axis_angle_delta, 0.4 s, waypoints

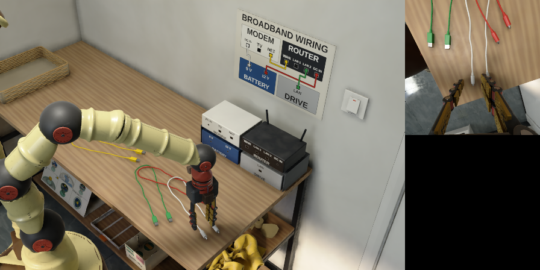R 510 -104 66, 0 0 -100, 100 3 0, 46. Camera 24 -1048 1277, 36 69 -62, 89 -45 0

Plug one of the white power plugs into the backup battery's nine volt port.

position: 0.0 0.4 -3.9; rotation: -0.85 0.53 0.00 0.5; gripper: 2.1
